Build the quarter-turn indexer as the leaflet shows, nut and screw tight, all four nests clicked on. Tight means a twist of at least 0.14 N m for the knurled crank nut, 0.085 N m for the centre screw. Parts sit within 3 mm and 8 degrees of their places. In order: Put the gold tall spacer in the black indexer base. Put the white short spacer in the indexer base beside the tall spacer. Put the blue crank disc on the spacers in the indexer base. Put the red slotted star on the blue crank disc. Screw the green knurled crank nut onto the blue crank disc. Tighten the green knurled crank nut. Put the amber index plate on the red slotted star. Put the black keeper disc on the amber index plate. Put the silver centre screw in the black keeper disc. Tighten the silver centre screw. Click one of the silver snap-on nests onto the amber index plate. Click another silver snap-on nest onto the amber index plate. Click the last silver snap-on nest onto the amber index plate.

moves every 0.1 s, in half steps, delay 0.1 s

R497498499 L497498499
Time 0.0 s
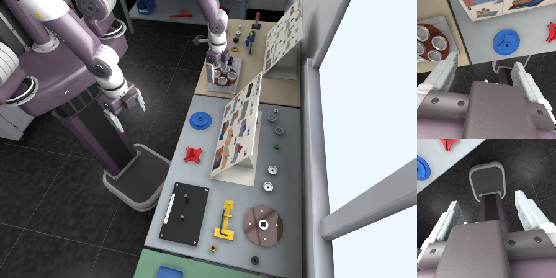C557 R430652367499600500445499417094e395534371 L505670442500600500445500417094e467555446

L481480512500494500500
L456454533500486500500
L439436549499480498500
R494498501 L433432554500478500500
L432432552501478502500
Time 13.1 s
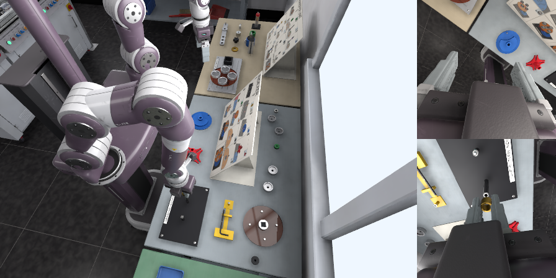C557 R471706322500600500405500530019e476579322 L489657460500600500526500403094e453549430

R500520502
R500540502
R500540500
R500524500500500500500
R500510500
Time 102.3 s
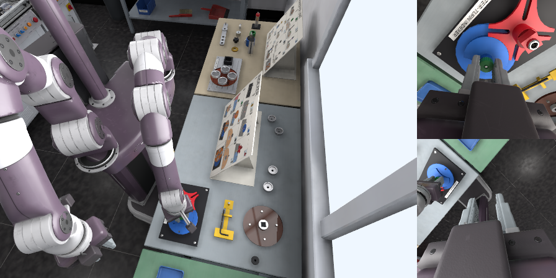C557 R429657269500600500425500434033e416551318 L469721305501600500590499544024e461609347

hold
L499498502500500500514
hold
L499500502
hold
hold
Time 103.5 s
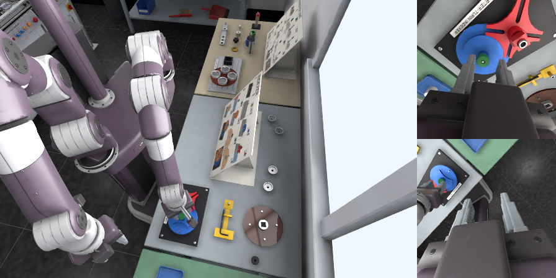C557 R437661271500600499427500432048e419552316 L471714308501600500586500551038e462601350

R595550528496486495500 L536442592500432500500
R592550526496486495507 L535446596502426501500
R594550526496486493500 L533450597502422501500
R592548526496488493500 L529454598502422499500
R592548526498488492500 L525458599502422499500
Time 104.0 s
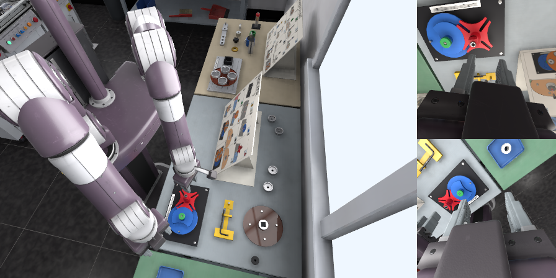C557 R461675277503600496436499423062e434560309 L479699331500600499541501591038e468580363

R593548528498486492500 L523460599502420501500
R595550528498486492500 L521462600502420501500
R595548528496486493500 L521466598502422501500
R593548528496486493500 L520466596502422499500
R593548528498486492500 L518466597504420499500
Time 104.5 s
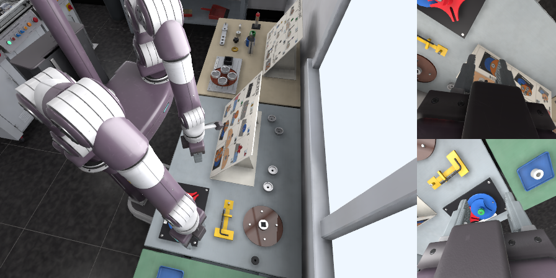C557 R486688283507600495445499416062e452571307 L485689356500600499472501596038e472567379

R592548526498486492500 L518466597504420501500
R592548526498486492500 L520466596502420501500
R595550528498486494500 L521466598502420499500
R595550528498488494500 L518468597502422499500
R594550526498488492500 L518468597502420499500
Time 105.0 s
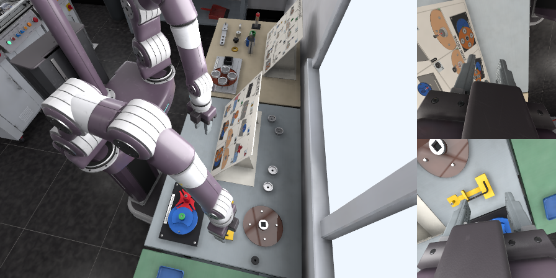C557 R510701289512599494456500410062e468586309 L490680381500600499416500554038e473558398

R592548526498486492500 L520466596502420499500
R592548526498486492500 L520466596504420501500
R592548526498486492500 L518466597504422501500
R592550526498486492500 L518466597504422499500
R587546524498486492500 L518466597502420499500
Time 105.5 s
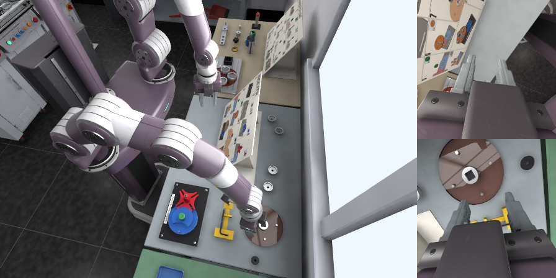C557 R535715295516598494466500406062e481606313 L495672405499600499401499486038e468551415

R554528516e525552508 L518466597502420501500e486492523
L518466597504420501500
L518466597504420501500
R498498499 L518466595504420501500
L520466594504422501500
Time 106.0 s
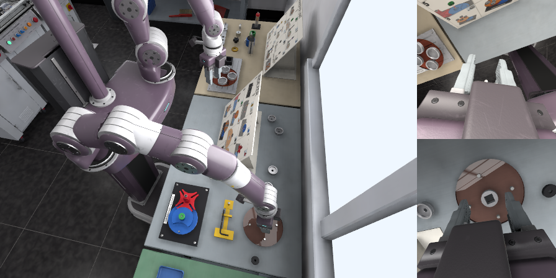C557 R547721299519598494472500404062e486617316 L501663430499600498435498424038e463548424

L520468594502422501500
L519470592502420501500
L517472584504424501500
L509482554504452499500
L501492520502482499500
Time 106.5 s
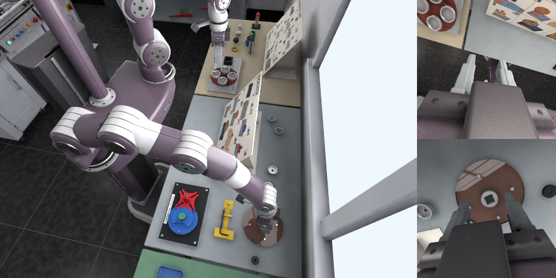C557 R547722299520598494472500404062e486617316 L506655455499600499505499400038e464548432

hold
hold
L498498501502500499500
hold
R498514499500500500493
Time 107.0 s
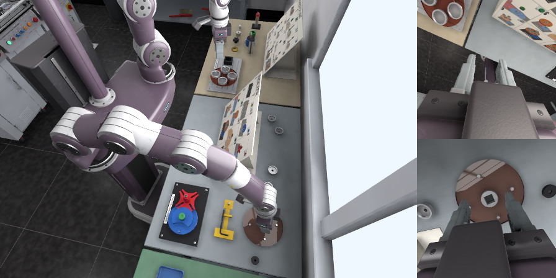C557 R547722299520598494472500404062e486617316 L506655456499600500508500400038e464548432

R495540495502500499500
R492554494502500499489
R495550495
R498534499
hold
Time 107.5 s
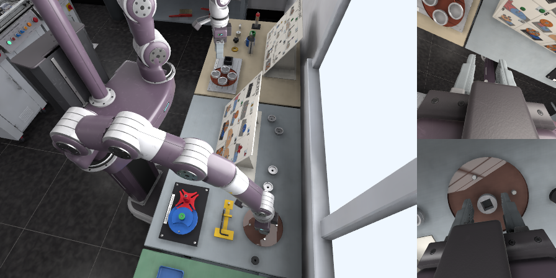C557 R546731298519598495472501404049e486626315 L506655456500600500508500400038e464548432

R500500500
hold
R498500501499500498460 L498498499
R498500501499500498460
R498500501500500500464
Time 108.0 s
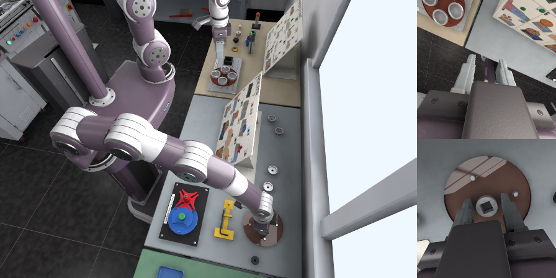C557 R546733298520598494472500404035e486628315 L506655456500600500508500400038e464548432

hold
R498494501
R498482501
R498466499
R498450499
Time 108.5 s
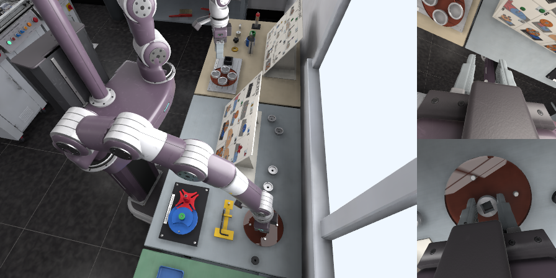C557 R546731298520598494472500404035e486627315 L506655456499600500508500400038e464548432

R498452499
R498472501
hold
hold
hold
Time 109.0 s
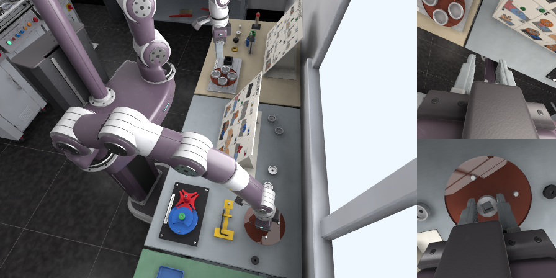C557 R546724298520598494472500404035e486619315 L506655456499600500508500400038e464548432

hold
hold
R498496499
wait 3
R458478507501498502500
R417458517
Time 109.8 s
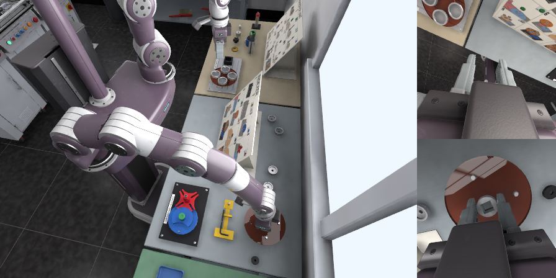C557 R546724298520598494472500404035e486619315 L506655456499600500508500400038e464548432

R398448522501498504500
R396450522502498506500
R398452522502498508500
R398454522
R399458524502498506500
